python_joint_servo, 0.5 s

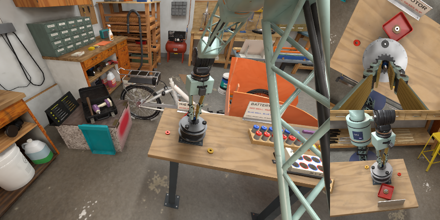R joints -24 37 96 0 46 -7, 760 326 178, 0 0 -100, 52 -85 0, 19. Torso joints 148. Base. Camera 61 241 732, 74 29 -60, 36 -93 0
arm.servo_j([-0.420, 0.648, 1.683, -0.003, 0.811, -0.125])
arm.gripper.move(0.019)
torso.move(0.148)
base.move(0.000, 0.000, 0.000)

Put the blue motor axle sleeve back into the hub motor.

arm.servo_j([-0.420, 0.652, 1.685, -0.003, 0.806, -0.125])
arm.gripper.move(0.036)
